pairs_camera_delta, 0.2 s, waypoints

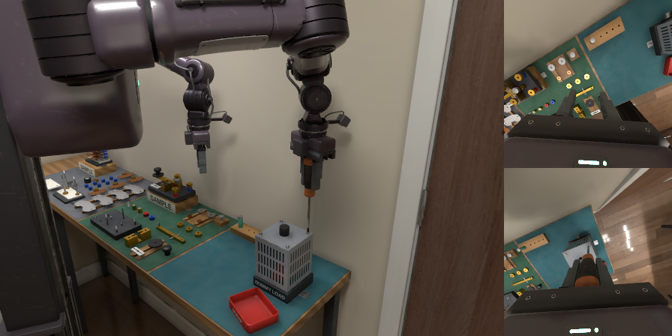R 142 35 893, 1 94 35, 51 30 -81, 29. L -156 -5 1141, 1 94 35, 24 34 -91, 44. Base. Camera 647, -1 -93 -36

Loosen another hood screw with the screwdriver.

R: position x=-1 y=+2 z=+2 rotation rx=-0.1 ry=-20.0 rz=-8.0 grip=-29 | L: position x=+0 y=+0 z=+0 | base forward=+0 left=+0 turn_left=+0.0
